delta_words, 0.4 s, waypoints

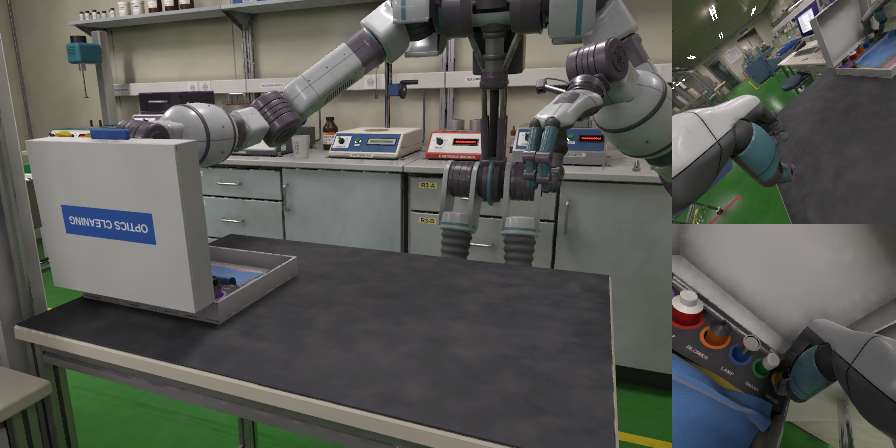R -442 318 975, -12 99 6, -42 0 -91, 11, tips 22 41 153, 30 73 154, 6 71 154. L 365 172 943, -12 98 -13, 66 18 73, 45, tips 21 -26 153, 30 -91 155, 6 -91 155. Base. Camera 377, -1 25 97, 100 3 0

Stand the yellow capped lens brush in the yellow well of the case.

R down 1 open 3t500498500i500501500m500501500 L right 0 tipaway 0 open 1t500500500i500500500m500501500 B500500500
